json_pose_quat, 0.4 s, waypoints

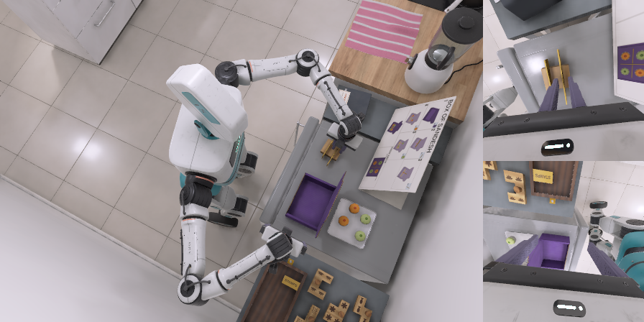R 381 -295 1070, 5 20 -98, -97 26 0, 128. L 535 134 914, 0 0 -100, 93 -36 0, 24. Base. Camera 366 -411 2388, -15 26 -95, 97 22 -9
{"right": {"position": [0.381, -0.295, 1.070], "rotation": [0.084, -0.606, 0.789, 0.065], "gripper": 0.128}, "left": {"position": [0.535, 0.134, 0.914], "rotation": [0.001, 0.826, 0.564, -0.003], "gripper": 0.024}, "base": [0.000, 0.000, 0.000]}

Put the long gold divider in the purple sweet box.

{"right": {"rotation": [0.085, -0.607, 0.787, 0.064]}, "left": {"position": [0.535, 0.134, 0.891], "rotation": [0.002, 0.827, 0.563, -0.002], "gripper": 0.023}}
